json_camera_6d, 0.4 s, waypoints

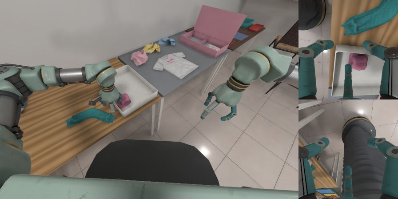R 275 57 497, -15 69 71, 1 72 -69, 89, tips 0 -53 147, 46 26 146, -46 26 147. L -207 36 626, -13 60 79, -97 -23 1, 70, tips 0 43 147, 37 -21 147, -37 -22 147. Base. Head 3 52. Camera 1425, 0 -62 -79
{"right": {"position": [0.275, 0.057, 0.497], "rotation": [0.989, 0.097, 0.111, 0.007, 0.722, -0.692], "gripper": 0.089, "thumb": [0.000, -0.053, 0.147], "index": [0.046, 0.026, 0.146], "middle": [-0.046, 0.026, 0.147]}, "left": {"position": [-0.207, 0.036, 0.626], "rotation": [-0.183, 0.771, -0.610, -0.974, -0.225, 0.008], "gripper": 0.070, "thumb": [0.000, 0.043, 0.147], "index": [0.037, -0.021, 0.147], "middle": [-0.037, -0.022, 0.147]}, "base": [0.000, 0.000, 0.000], "head": [0.049, 0.900]}

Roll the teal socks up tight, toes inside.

{"right": {"position": [0.275, 0.057, 0.497], "rotation": [0.989, 0.096, 0.109, 0.006, 0.722, -0.692], "gripper": 0.090, "thumb": [0.000, -0.053, 0.147], "index": [0.046, 0.027, 0.146], "middle": [-0.046, 0.027, 0.147]}, "left": {"position": [-0.211, 0.100, 0.626], "rotation": [-0.625, 0.613, -0.484, -0.779, -0.533, 0.331], "gripper": 0.070, "thumb": [0.000, 0.043, 0.147], "index": [0.038, -0.021, 0.147], "middle": [-0.037, -0.022, 0.147]}, "base": [0.000, 0.000, 0.000], "head": [0.048, 0.900]}
